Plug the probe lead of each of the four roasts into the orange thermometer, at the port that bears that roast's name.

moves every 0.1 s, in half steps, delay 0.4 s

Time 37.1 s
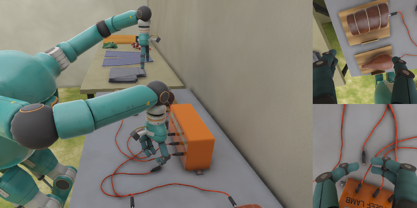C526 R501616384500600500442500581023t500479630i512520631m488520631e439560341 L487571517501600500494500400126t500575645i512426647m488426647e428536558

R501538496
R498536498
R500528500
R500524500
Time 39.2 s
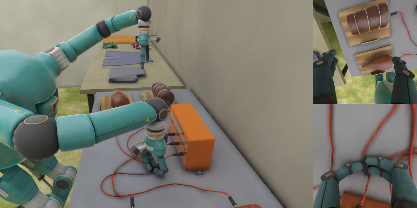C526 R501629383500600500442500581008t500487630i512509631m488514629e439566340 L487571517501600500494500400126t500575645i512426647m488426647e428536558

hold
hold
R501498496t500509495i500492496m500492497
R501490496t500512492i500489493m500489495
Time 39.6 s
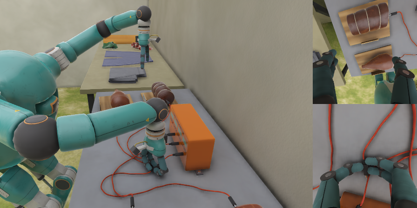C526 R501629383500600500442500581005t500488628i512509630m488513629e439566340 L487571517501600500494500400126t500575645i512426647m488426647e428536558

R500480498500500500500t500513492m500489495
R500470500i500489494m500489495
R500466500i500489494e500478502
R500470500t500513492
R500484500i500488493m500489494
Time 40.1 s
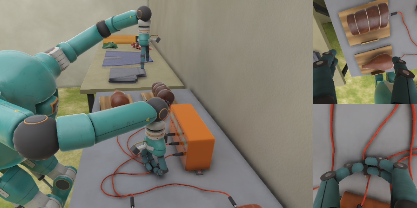C526 R501628383500600500442500581004t500489628i512508630m488511629e439566340 L487571517501600500494500400126t500575645i512426647m488426647e428536558

hold
hold
R499486520500504500500
R499472542500510500500
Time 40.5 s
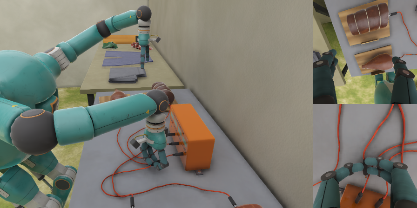C526 R501621383500600500442500581003t500489629i512508630m488511630e439562340 L487571517501600500494500400126t500575645i512426647m488426647e428536558

R500464564500516500500
R500462581500520500500
R498472591500522500500
R498486596500524500500e528488564
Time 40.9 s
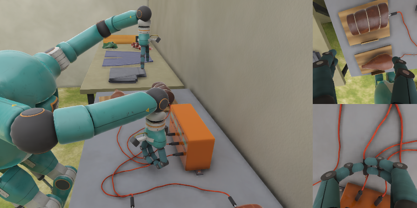C526 R501620384500600500443500582003t500489629i512508630m488511630e439561341 L487571517501600500494500400126t500575645i512426647m488426647e428536558

R498496596500524500500e526488568
R499498599500524500500
R500502597500524500500
R502508591500524498500
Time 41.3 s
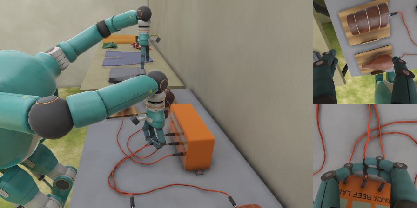C526 R500612403500600500457500590003t500489629i512508630m488511630e446558354 L487571517501600500494500400126t500575645i512426647m488426647e428536558

R513516572500518498500
R522524547500510500500
R527530526502506500500
R525528511
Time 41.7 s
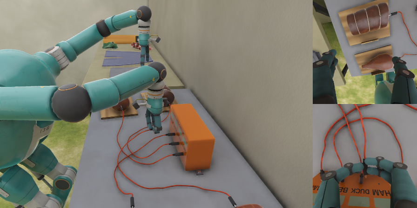C526 R500612422499600500472500596003t500489629i512508630m488511630e450558367 L487571517501600500494500400126t500575645i512426647m488426647e428536558

R516516504
hold
R500500500
hold
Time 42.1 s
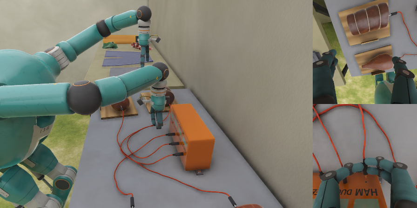C526 R505618434500600500482500598003t500489629i512508630m488511630e452562381 L487571517501600500494500400126t500575645i512426647m488426647e428536558

R502500498
R508500501500504500500
R514498502500506500500
R516498502
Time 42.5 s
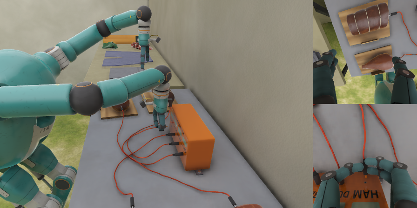C526 R506619434500600501482499598003t500489629i512508630m488511630e452562382 L487571517501600500494500400126t500575645i512426647m488426647e428536558

R516498502498502500500
R514500504
R514500504
R516500502
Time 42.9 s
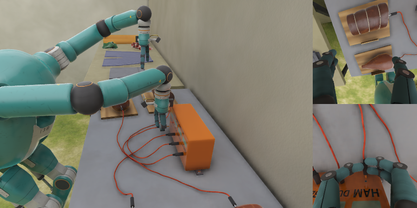C526 R508619434500600501484499599003t500489629i512508630m488511630e452562383 L487571517501600500494500400126t500575645i512426647m488426647e428536558

R520498503
R520500503
R520500503
R518498502
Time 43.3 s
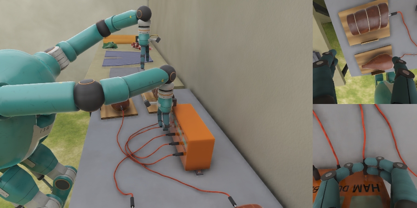C526 R511619435500600500485500599003t500489629i512508630m488511630e452563388 L487571517501600500494500400126t500575645i512426647m488426647e428536558

R512500502
hold
hold
R506498499
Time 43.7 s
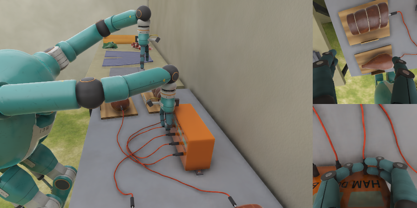C526 R513619435499600500485500599003t500489629i512508630m488511630e452563394 L487571517501600500494500400126t500575645i512426647m488426647e428536558

R502498498
R500498498
R498498498
R498500498
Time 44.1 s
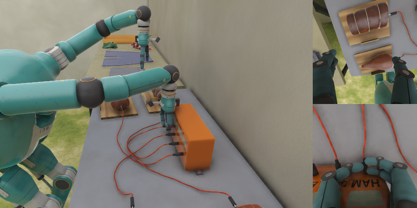C526 R513619436500600500485500599003t500489629i512508630m488511630e452563394 L487571517501600500494500400126t500575645i512426647m488426647e428536558

hold
hold
R502498500
R504498501t500514491i500488493
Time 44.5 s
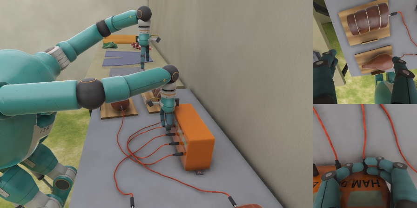C526 R513619435500600500485500599003t500489629i512508630m488511630e452563392 L487571517501600500494500400126t500575645i512426647m488426647e428536558

Rt500509494i500493496m500492496
Rt500500499i500502499m500500499
Rt500494501i500508500m500505500
Rt500493501i500509500m500506500
Rt500493501i500508501m500505501
